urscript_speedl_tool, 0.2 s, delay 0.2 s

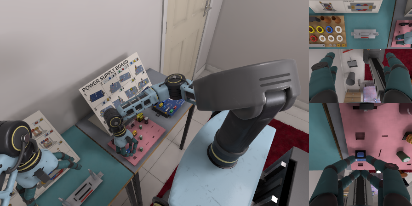R -106 772 394, 25 95 -19, 60 0 80, 20, tips 19 -18 131, 19 18 131, -19 9 127, -19 -8 128. L -270 496 163, 0 100 0, 61 0 79, 112, tips 19 66 131, 19 -66 131, -19 -66 131, -19 66 131. Base. Camera 814, 1 73 68, 100 -2 0

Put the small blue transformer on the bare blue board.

speedl(in_tool([-0.012, 0.000, -0.033, 0.00, 0.00, 0.00]), a=5) # right
rq_move(244) # right
set_thumb([0.000, 0.000, 0.000]) # right
set_index([0.000, 0.000, 0.000]) # right
set_middle([0.000, 0.000, 0.000]) # right
set_ring([0.000, 0.000, 0.000]) # right
speedl(in_tool([0.000, 0.000, 0.000, 0.00, 0.00, 0.00]), a=5) # left
rq_move(0) # left
set_thumb([0.000, 0.000, 0.000]) # left
set_index([0.000, 0.000, 0.000]) # left
set_middle([0.000, 0.000, 0.000]) # left
set_ring([0.000, 0.000, 0.000]) # left
set_base([0.000, 0.000, 0.00])
